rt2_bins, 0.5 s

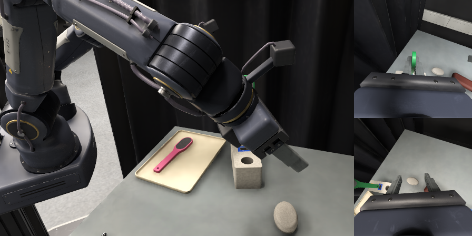R 469 -612 213, 67 -7 -74, -24 -96 -12, 62. L 536 -408 219, 76 -38 -53, -45 -89 0, 7. Camera 204 -897 476, 27 84 -47, 93 -36 -11

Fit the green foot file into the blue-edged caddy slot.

0 128 128 128 128 128 128 112 127 129 121 128 128 128 255
